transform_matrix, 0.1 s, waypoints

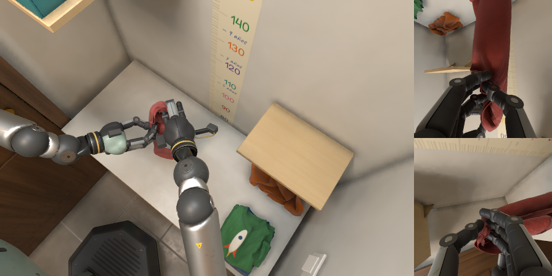R 679 -93 527, 59 72 -37, -23 -29 -93, 0, tips 0 -6 142, 23 3 144, 0 12 147, -23 5 145. L 614 -57 443, 79 -47 -40, 56 82 14, 0, tips 0 6 145, 23 6 143, 0 -11 150, -23 5 143. Base. Camera 450 -357 1176, 30 19 -94, 55 -83 1
right matrix: 0.774 -0.231 0.590 0.679 -0.633 -0.287 0.719 -0.093 0.003 -0.930 -0.368 0.527; gripper: 0.000; thumb: 0.000 -0.006 0.142; index: 0.023 0.003 0.144; middle: 0.000 0.012 0.147; ring: -0.023 0.005 0.145
left matrix: -0.261 0.558 0.787 0.614 0.332 0.818 -0.470 -0.057 -0.907 0.138 -0.399 0.443; gripper: 0.000; thumb: 0.000 0.006 0.145; index: 0.023 0.006 0.143; middle: 0.000 -0.011 0.150; ring: -0.023 0.005 0.143
base: 0.000 0.000 0.000

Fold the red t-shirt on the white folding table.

right matrix: 0.773 -0.232 0.590 0.675 -0.634 -0.286 0.718 -0.091 0.002 -0.930 -0.368 0.518; thumb: 0.000 0.001 0.139; middle: 0.000 0.003 0.143; ring: -0.023 0.004 0.144
left matrix: -0.228 0.577 0.784 0.607 0.511 0.756 -0.408 -0.033 -0.828 0.308 -0.468 0.461; thumb: 0.000 -0.009 0.137; index: 0.023 0.005 0.144; middle: 0.000 0.006 0.143; ring: -0.023 0.004 0.144
